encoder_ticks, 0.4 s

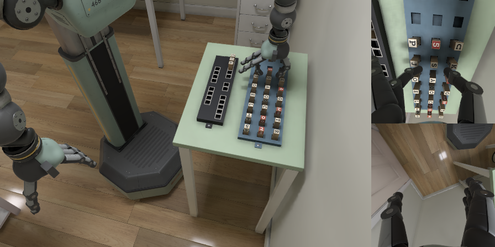R joints -7 126 -6 120 -59 23 37, 391 -466 233, 0 0 -100, 0 100 0, 126, tips 0 -75 145, 23 74 147, 0 74 147, -23 74 147. L joints 95 40 -114 87 -69 4 -22, 570 275 65, 0 0 -100, 93 36 0, 43, tips 0 31 145, 23 -102 129, 0 -30 146, -23 -103 129. Torso joints 762. Base. Camera 811 -484 803, -40 44 -81, 80 59 -7
1969,3478,1981,3419,1374,2314,2473,126,0,-75,145,23,74,147,0,74,147,-23,74,147,3124,2505,754,3040,1261,2097,1798,43,0,31,145,23,-102,129,0,-30,146,-23,-103,129,762,0,0,2048

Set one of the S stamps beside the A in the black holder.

1968,3478,1981,3418,1375,2314,2473,126,0,-75,145,23,74,147,0,74,147,-23,74,147,3106,2499,751,3025,1276,2089,1791,23,0,19,145,23,-102,129,0,-18,146,-23,-103,128,762,0,0,2048
